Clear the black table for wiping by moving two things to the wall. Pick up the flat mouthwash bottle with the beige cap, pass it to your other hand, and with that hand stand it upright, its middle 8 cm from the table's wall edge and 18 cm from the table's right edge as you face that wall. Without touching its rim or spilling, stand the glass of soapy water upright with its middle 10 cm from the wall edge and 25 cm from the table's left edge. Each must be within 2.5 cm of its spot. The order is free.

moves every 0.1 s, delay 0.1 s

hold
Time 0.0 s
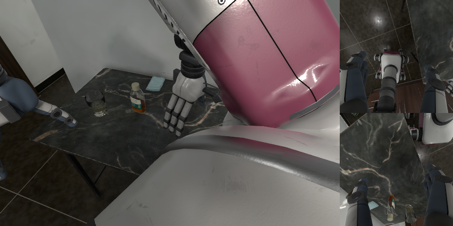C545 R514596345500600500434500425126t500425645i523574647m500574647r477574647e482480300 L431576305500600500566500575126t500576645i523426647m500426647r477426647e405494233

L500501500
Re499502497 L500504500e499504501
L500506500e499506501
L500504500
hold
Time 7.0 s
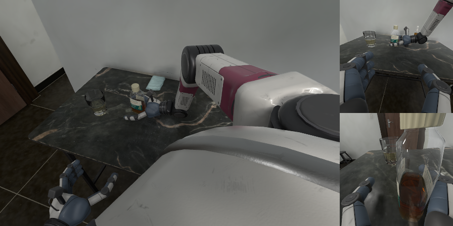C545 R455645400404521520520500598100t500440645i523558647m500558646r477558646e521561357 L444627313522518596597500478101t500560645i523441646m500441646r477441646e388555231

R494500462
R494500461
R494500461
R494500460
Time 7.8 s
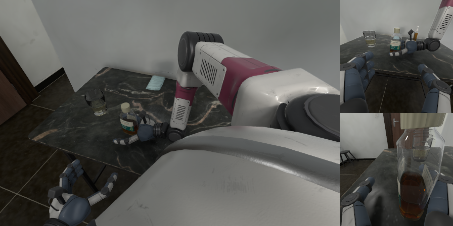C545 R450645368404521520520500598100t500440645i523558647m500558646r477558646e518554358 L444627313522518596597500478101t500560645i523441646m500441646r477441646e388555231

R496501469
R496500476
R497500481
R498500487
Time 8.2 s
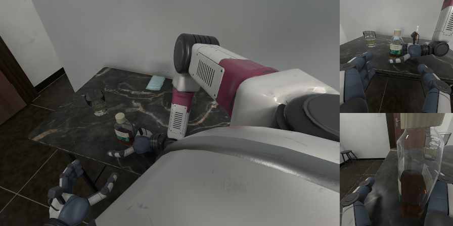C545 R448645354404521519520500598100t500440645i523558647m500558646r477558646e515555357 L444627313522518596597500478101t500560645i523441646m500441646r477441646e388555231

R499500492
hold
hold
hold
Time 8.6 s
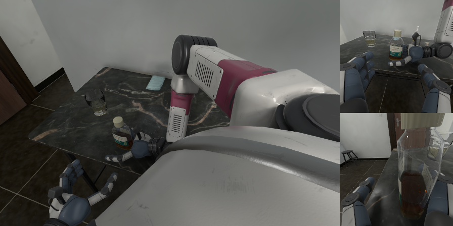C545 R448645351404521519519500598100t500440645i523558647m500558646r477558646e515556357 L444627313522518596597500478101t500560645i523441646m500441646r477441646e388555231

R503500507t500493500i500508500m500508500r500507500
R509498512 L500500501500501500500
R524494507t500494500r500506500 L501502505
R538490498 L502505511500501500500
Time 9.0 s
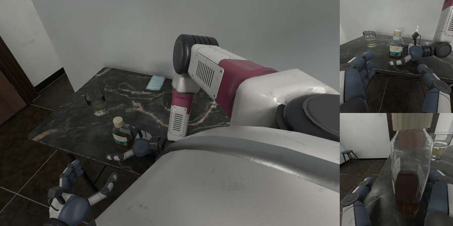C545 R449644354404521519519500598110t500436645i523564647m500563647r477563647e516555357 L444627313522518596597500477101t500560645i523441646m500441646r477441646e388555231

R546482493500499499500 L503509520500502500500
R543473493499498498500t500507500i500497500m500496500r500495500 L503513528500503500500
R525461498499496495500t500514500i500489500m500488500r500488500 L504515533500504500500
R503450504499493493500t500512500i500489500m500488500r500488500 L504515534500504501500
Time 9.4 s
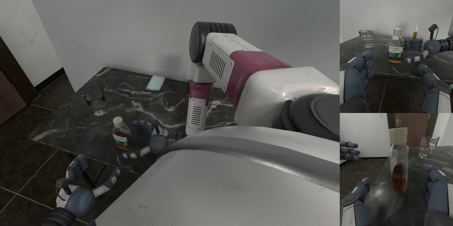C545 R468635352404524517518500598109t500436645i523564647m500563647r477563647e529541361 L445632322526517595596500473101t500560645i523441646m500441646r477441646e393559237

R487444508499492492500t500508500i500489500m500488500r500488500 L503512528500503501500
R480444510499492492500t500504500i500489500m500488500r500488500 L502509520500502500500
R478445511499492491500t500504500i500489500m500495500r500495500 L501506512
R478446511500492491500t500506500i500496500m500495500r500495500 L501504507
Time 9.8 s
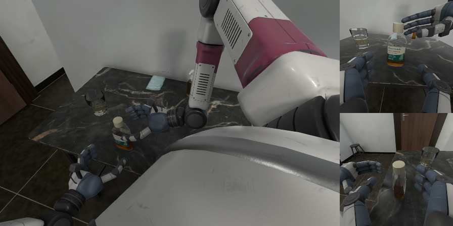C545 R464616354406533508508500600086t500446645i523551647m500549647r477549647e529518358 L446636332530517594595500469101t500560645i523441646m500441646r477441646e398562241

R479447510500493491500t500508500i500496500m500497500r500497500
R481450510500494492500t500501500r500496500
R484458508500495493500t500511500i500491500m500491500r500491500 L500500500
R487469506500496495500t500503500i500499500m500499500r500499500
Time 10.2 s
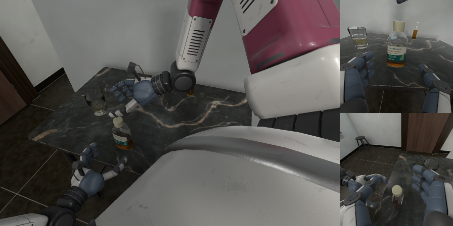C545 R455592359412546497497500600075t500451645i523544647m500544647r477544646e525487342 L446637334530517594595500469101t500560645i523441646m500441646r477441646e399563242

R491481504500497497500t500509500i500496500m500496500r500497500
R496490502t500499500i500503500m500503500r500504500
R498495501500499500500r500503500
hold
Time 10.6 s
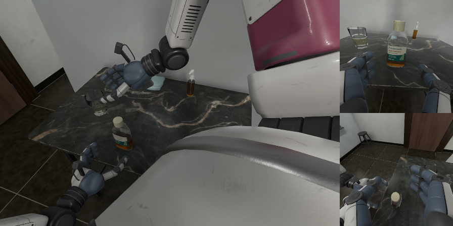C545 R452585360414550494494500600067t500457645i523541647m500541647r477542647e523483338 L447637334530517594595500469101t500560645i523441646m500441646r477441646e399563242

hold
hold
hold
L502503506500501500500
